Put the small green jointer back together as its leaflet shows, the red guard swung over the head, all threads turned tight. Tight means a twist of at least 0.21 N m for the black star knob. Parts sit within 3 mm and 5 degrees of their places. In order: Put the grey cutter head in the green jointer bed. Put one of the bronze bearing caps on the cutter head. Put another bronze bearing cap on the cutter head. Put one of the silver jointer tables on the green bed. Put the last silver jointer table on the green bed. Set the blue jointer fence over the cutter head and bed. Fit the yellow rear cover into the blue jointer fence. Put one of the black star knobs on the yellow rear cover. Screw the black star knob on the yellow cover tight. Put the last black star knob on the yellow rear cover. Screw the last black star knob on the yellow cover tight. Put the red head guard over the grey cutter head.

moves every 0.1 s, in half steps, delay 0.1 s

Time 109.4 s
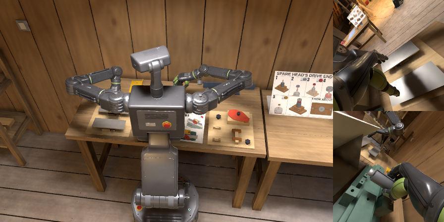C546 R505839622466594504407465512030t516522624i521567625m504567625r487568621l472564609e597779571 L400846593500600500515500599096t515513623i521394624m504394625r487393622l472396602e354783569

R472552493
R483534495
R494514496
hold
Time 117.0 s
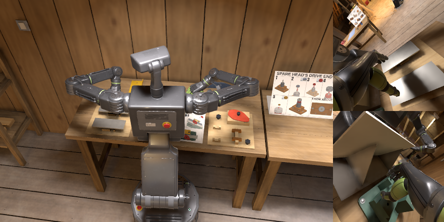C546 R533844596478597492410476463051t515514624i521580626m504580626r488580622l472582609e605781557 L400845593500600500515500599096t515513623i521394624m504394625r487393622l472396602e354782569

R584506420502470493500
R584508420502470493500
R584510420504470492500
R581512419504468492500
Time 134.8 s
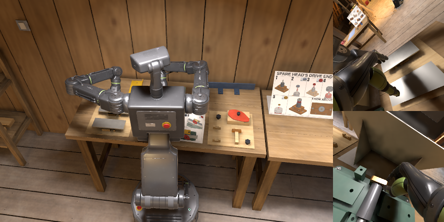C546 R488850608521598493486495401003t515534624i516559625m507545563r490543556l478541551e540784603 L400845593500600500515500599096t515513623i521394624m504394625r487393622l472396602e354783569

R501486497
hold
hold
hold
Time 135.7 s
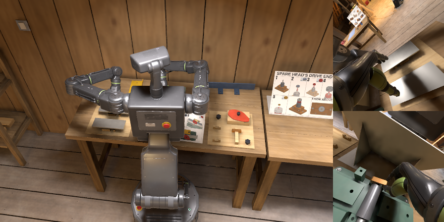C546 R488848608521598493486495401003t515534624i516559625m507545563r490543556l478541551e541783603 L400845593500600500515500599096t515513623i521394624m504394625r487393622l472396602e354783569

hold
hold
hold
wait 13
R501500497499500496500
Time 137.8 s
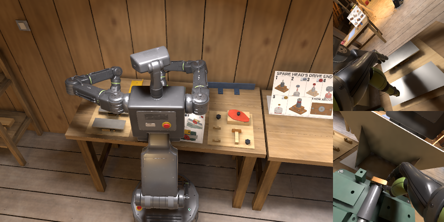C546 R488848608527596491486495401003t515534624i516559625m507545563r490543556l478541551e537784603 L400845593500600500515500599096t515513623i521394624m504394625r487393622l472396602e354783569

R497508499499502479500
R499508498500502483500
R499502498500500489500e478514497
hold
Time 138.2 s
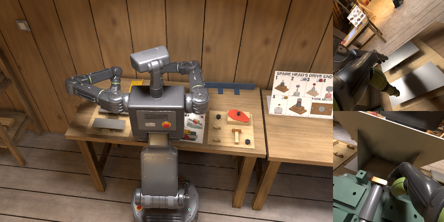C546 R487850608541591490484496401003t515534624i516559625m507545563r490543556l478541551e529784603 L400846593500600500515500599096t515513623i521394624m504394625r487393622l472396602e354782569

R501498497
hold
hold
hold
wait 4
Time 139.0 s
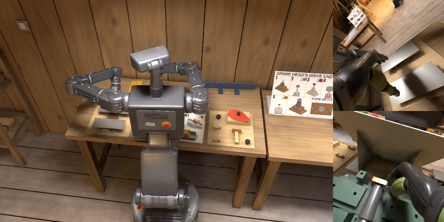C546 R487850608543590490484497401003t515534624i516559625m507545563r490543556l478541551e528786603 L400845593500600500515500599096t515513623i521394624m504394625r487393622l472396602e354782569

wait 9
R501502497501502497500
R503506497e496518499
R503508497e497522499
R502506499e499518496
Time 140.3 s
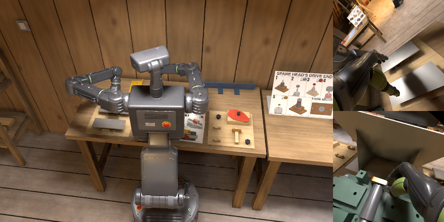C546 R487852608544589490483497401003t515534624i516559625m507545563r490543556l478541551e528787603 L400846593500600500515500599096t515513623i521394624m504394625r487393622l472396602e354782569

R502502499502500499500
hold
hold
hold
hold
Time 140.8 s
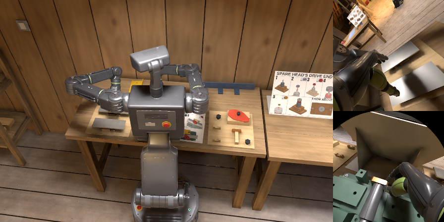C546 R487853608544589490483498401003t515534624i516559625m507545563r490543556l478541551e528789603 L400845593500600500515500599096t515513623i521394624m504394625r487393622l472396602e354782569

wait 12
R501504497501500497500
R501508496e493516498
hold
hold
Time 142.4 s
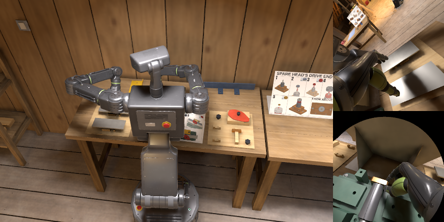C546 R487854608545589491483498401003t515534624i516559625m507545563r490543556l478541551e528791603 L400846593500600500515500599096t515513623i521394624m504394625r487393622l472396602e354783569

hold
hold
R501500497
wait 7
Rt503517494i503484494
Rt501508498i501492498
Rt500499500i500501500e496508499
Rt500498500i500502500
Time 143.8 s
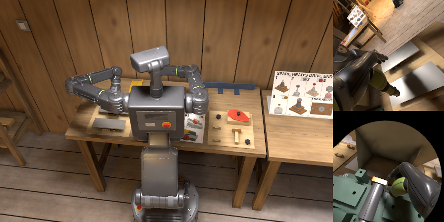C546 R487854608545589491483498401003t516534624i516559625m507545563r490543556l478541551e528791603 L400845593500600500515500599096t515513623i521394624m504394625r487393622l472396602e354782569

Rt500496500i500504500
Rt500495500i499505500m500499503r500498502l500499502
Rt500494500i499505500m500499504r500499504l500499503
Rt500494500m500497506r500498507l501497504
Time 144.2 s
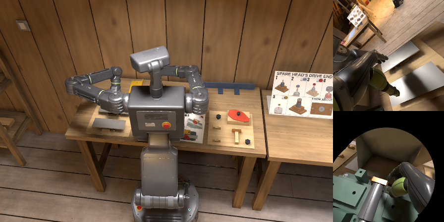C546 R487854608545589491483498401009t515530624i516564625m507545563r490543556l478541551e528792603 L400845593500600500515500599096t515513623i521394624m504394625r487393622l472396602e354782569

Rm499500507l501499505
Rm499501505r500500504e499510498
Rm500500503r500500502l500501503
Rt500501501m500500502r500500502l500500502
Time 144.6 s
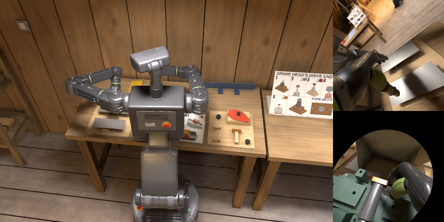C546 R487854608545589491483498401015t515525624i515567625m506543571r490541563l479539557e528793602 L400845593500600500515500599096t515513623i521394624m504394625r487393622l472396602e354782569

Rm500500502
R504488499t501502501r500500502
R503472497m500501502r500499501l501500501
R503464497500502500500t501501500
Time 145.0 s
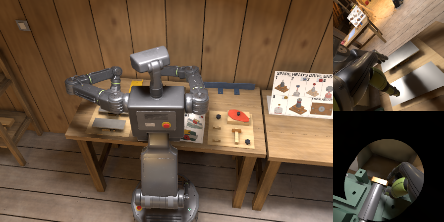C546 R487853608545589491483498401014t515526625i515567625m506543573r490541565l478539559e528793602 L400845593500600500515500599096t515513623i521394624m504394625r487393622l472396602e354782569

R503466497500504500500
R506472498501510502500
R508482497501520504500
R515488495501530504500
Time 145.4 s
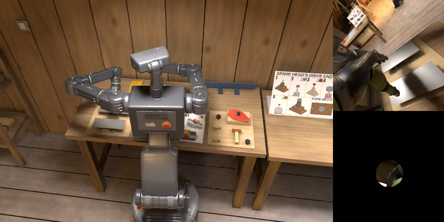C546 R487846608544589489479499402013t515527625i515567625m506544574r490540566l479539560e531790603 L400845593500600500515500599096t515513623i521394624m504394625r487393622l472396602e354782569

R524488491502540506500
R538486486505548507500
R548484480505552507500
R559486474505556507500
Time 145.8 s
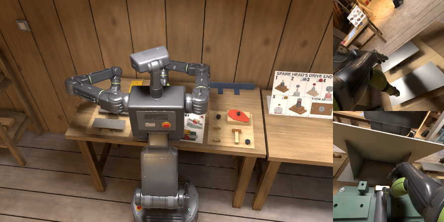C546 R492844606536591479452499412014t515527625i515567625m506544574r490540566l479539560e546790602 L400845593500600500515500599096t515513623i521394624m504394625r487393622l472396602e354782569

R568488471505558507500e631490450
R578488467506558506500
R586488462506558506500
R595492457506556506500
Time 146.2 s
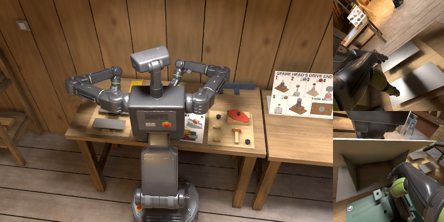C546 R506841600521593471419500441014t515527625i515567625m506544574r490540566l479539560e575788591 L400845593500600500515500599096t515513623i521394624m504394625r487393622l472396602e354782569

R601494457508556504500
R605496455510558503500
R608500452509558501500
R609500449507558502500
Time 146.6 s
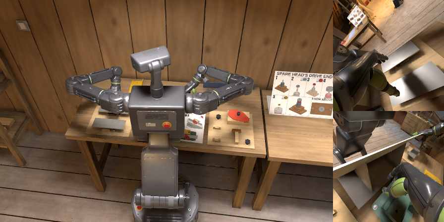C546 R530840589503596473401499487014t515527625i515567625m506544574r490540566l479539560e607785552 L400845593500600500515500599096t515513623i521394624m504394625r487393622l472396602e354782569

R611502449508556499500
R611504449508556497500
R611508449508558497500e496464331
R607510450508558497500e476472347
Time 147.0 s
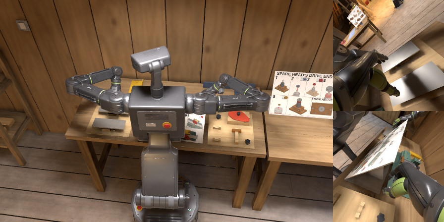C546 R555841578493598480405500531014t515527625i515567625m506544574r490540566l479539560e611777513 L400845593500600500515500599096t515513623i521394624m504394625r487393622l472396602e354782569

R604510452507556495500e464474366
R598514454506556494500e456480386
R595516457506558494500
R587518460505558492500
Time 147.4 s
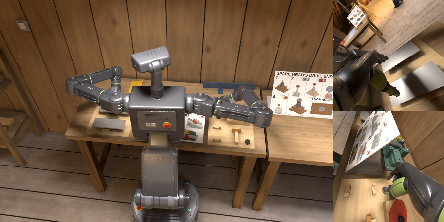C546 R575844569489599488423500564014t515527625i515567625m506544574r490540566l479539560e605773491 L400845593500600500515500599096t515513623i521394624m504394625r487393622l472396602e354783569

R580522462505556492500
R569526466504556492500
R560526472503556490500
R549528478501556491500
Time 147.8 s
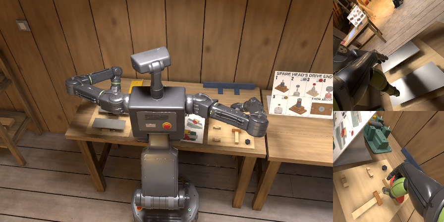C546 R593849561491600496459500591014t515527625i515567625m506544574r490540566l479539560e595770476 L400845593500600500515500599096t515513623i521394624m504394625r487393622l472396602e354783569

R536530483501554491500
R526526489501546491500e502454516
R518522491499538492500e514444538
R509518495499526496500e516456537
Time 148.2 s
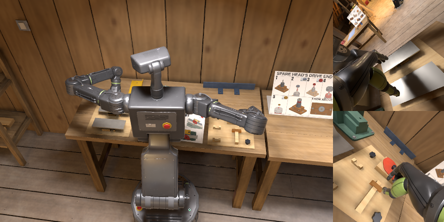C546 R602855557497600500497500600014t515527625i515567625m506544574r490540566l479539560e592762475 L400845593500600500515500599096t515513623i521394624m504394625r487393622l472396602e354783569

R502512499501518497500e505496509
R504506499501512497500e495516487
hold
hold
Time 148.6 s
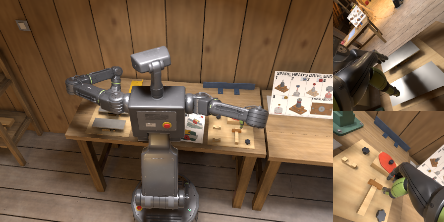C546 R604859556500600500513500599014t515527625i515567625m506544574r490540566l479539560e594759478 L400845593500600500515500599096t515513623i521394624m504394625r487393622l472396602e354783569

hold
hold
hold
hold
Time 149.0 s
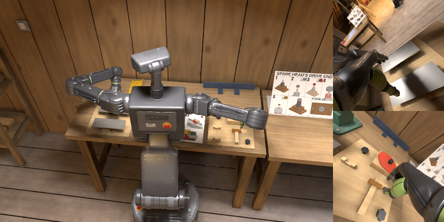C546 R604858556500600500513500599014t515527625i515567625m506544574r490540566l479539560e594759478 L400845593500600500515500599096t515513623i521394624m504394625r487393622l472396602e354783569

R498498501
R496498501
hold
hold
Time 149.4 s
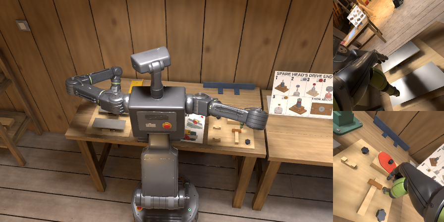C546 R603858556500600500513500599014t515527625i515567625m506544574r490540566l479539560e593760477 L400845593500600500515500599096t515513623i521394624m504394625r487393622l472396602e354783569

hold
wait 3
R502514499t500497500i500503500
R503528497500502500500
R503536497i500502500
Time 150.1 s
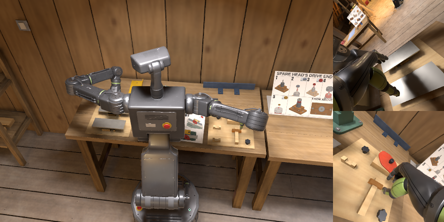C546 R604861556500600500513500599015t515526625i515568625m506544574r490540566l479539560e594761477 L400845593500600500515500599096t515513623i521394624m504394625r487393622l472396602e354783569

R501540497
R502538499
R500528500
R498514501
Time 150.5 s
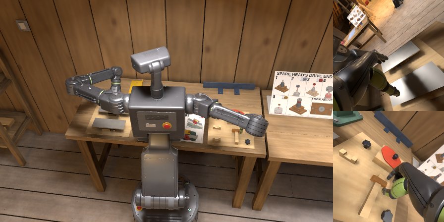C546 R604869556500600500514500599018t515524625i515570625m506544574r490540566l479539560e595770476 L400845593500600500515500599096t515513623i521394624m504394625r487393622l472396602e354783569

hold
R499500498
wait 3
Rt500503500i500499500
Rt500507500i500495500
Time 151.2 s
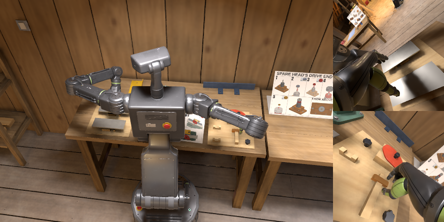C546 R604871556500600500514500599018t515524625i515570625m506544574r490540566l479539560e595772476 L400845593500600500515500599096t515513623i521394624m504394625r487393622l472396602e354783569

hold
Rt500506500i500495500
Rt499506499i500495500
Rt499506499i500495500
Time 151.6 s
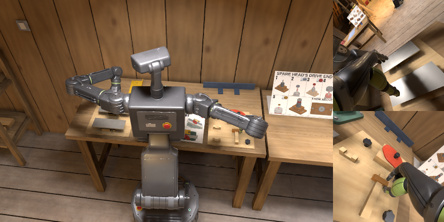C546 R604871556500600500514500599008t515531625i515565626m506544574r490540566l479539560e595772476 L400845593500600500515500599096t515513623i521394624m504394625r487393622l472396602e354783569

Rt500505500i501495500
Rt500501500i500498500
Rt501507497i501491497m500500499r500500499l500500499
Rt502515494i502485494m500500497r500500497l500500497
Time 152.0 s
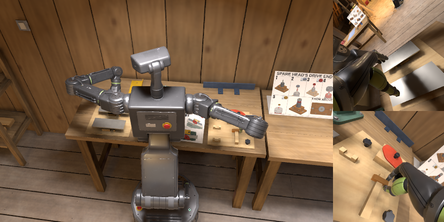C546 R604871556500600500514500599004t515534625i515562626m506544574r490540566l479539560e595772476 L400845593500600500515500599096t515513623i521394624m504394625r487393622l472396602e354783569

Rt502518493i503482493
Rm500500497r500500497
Rt502518494m500500497r500500497l501501498
Rm500500497l501501498
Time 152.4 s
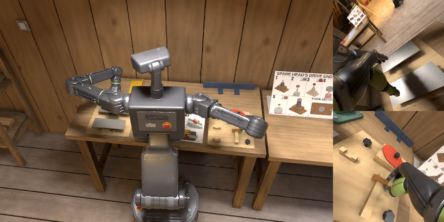C546 R604871555500600500514500599002t515535624i516560625m507544570r490540562l479539556e595772476 L400845593500600500515500599096t515513623i521394624m504394625r487393622l472396602e354783569

Rm500500497r500500497l501501498
Rm500500497r500501497l500500498
hold
R498486501m500500497r500501497l500500498
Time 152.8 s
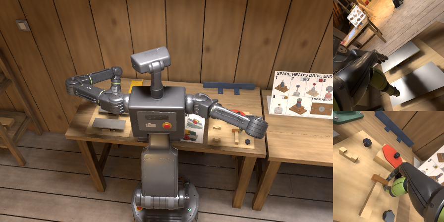C546 R604871555500600500514500599002t515535624i516560625m507544567r490540559l479540554e595772476 L400845593500600500515500599096t515513623i521394624m504394625r487393622l472396602e354783569

R499468503
R497450516m500500497r500501498l500501498
R491436533
R482426556501500502500
